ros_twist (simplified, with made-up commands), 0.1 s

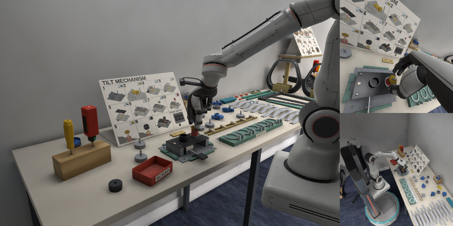R 509 -25 112, 0 0 -100, 63 -77 0, 47, tips 22 33 177, 33 100 178, 9 101 178, -14 57 94, -31 55 85. Base. Camera 121 881 476, 47 -83 -31, -87 -50 1

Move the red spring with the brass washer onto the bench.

twist: {linear: {x: -0.002, y: 0.002, z: -0.055}, angular: {x: 0.00, y: 0.00, z: 0.00}}
gripper: {position: 0.047}
thumb: {thumb_x: 0.000, thumb_y: 0.000, thumb_z: 0.000}
index: {index_x: 0.000, index_y: 0.000, index_z: 0.000}
middle: {middle_x: 0.000, middle_y: 0.000, middle_z: 0.000}
ring: {ring_x: 0.000, ring_y: 0.000, ring_z: 0.000}
little: {little_x: 0.000, little_y: 0.000, little_z: 0.000}
cmd_vel: {linear: {x: 0.000, y: 0.000}, angular: {z: 0.00}}
